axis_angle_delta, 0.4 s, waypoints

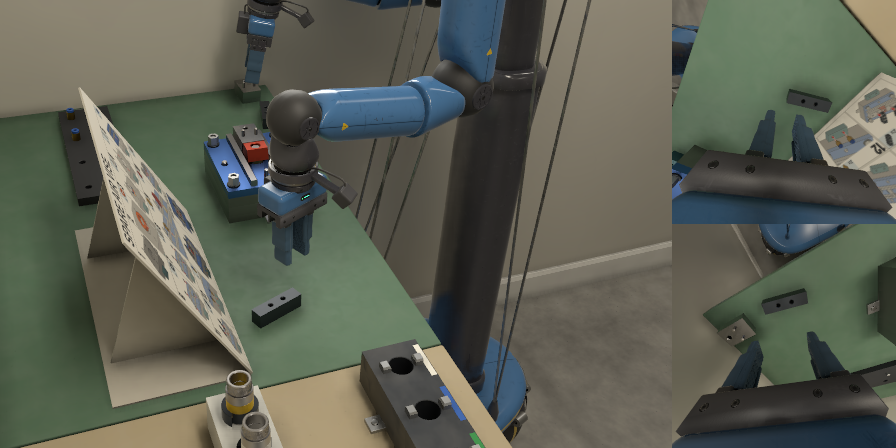R 300 -269 972, 18 -3 -98, 20 98 0, 63. L 362 320 952, 0 0 -100, 86 50 0, 27. Base. Camera 611 1295 1711, -25 -78 -58, -96 28 4

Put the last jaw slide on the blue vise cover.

right position: -0.4 -4.0 -1.0; rotation: 0.06 0.15 -0.99 30.1
left position: 0.0 0.0 0.0
base: 0.0 0.0 0.0
